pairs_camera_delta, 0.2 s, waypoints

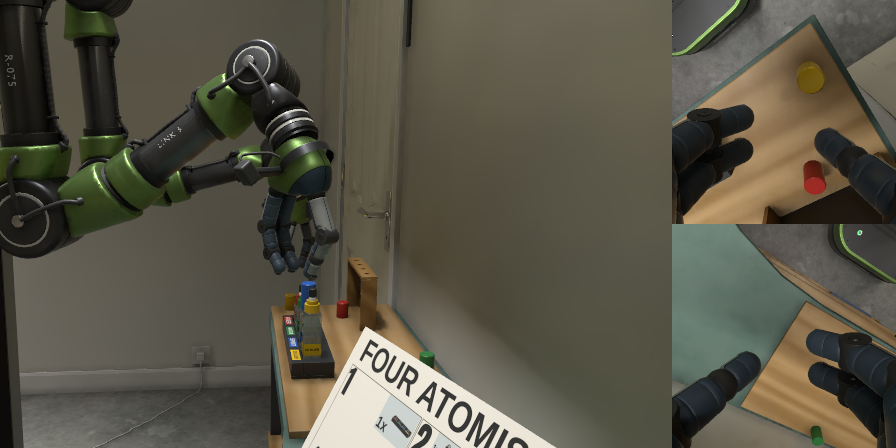R -46 48 769, -3 99 16, -69 -14 71, 28, tips 0 -23 145, 12 22 146, -12 22 147. L -90 83 1349, -6 99 12, 53 -7 84, 37, tips 0 28 145, 12 -27 146, -12 -26 146. Base. Camera 1251, 3 -99 -16

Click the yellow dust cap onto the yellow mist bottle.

R: position x=+0 y=+0 z=+0 rotation rx=+0.0 ry=+0.0 rz=+0.1 grip=-1 thumb thumb_x=+0 thumb_y=+0 thumb_z=+0 index index_x=+0 index_y=+0 index_z=+0 middle middle_x=+0 middle_y=+0 middle_z=+0 | L: position x=-6 y=+22 z=+33 rotation rx=+0.4 ry=-0.3 rz=+0.1 grip=+1 thumb thumb_x=+0 thumb_y=+0 thumb_z=+0 index index_x=+0 index_y=+0 index_z=+0 middle middle_x=+0 middle_y=+0 middle_z=+0 | base forward=+0 left=+0 turn_left=+0.0
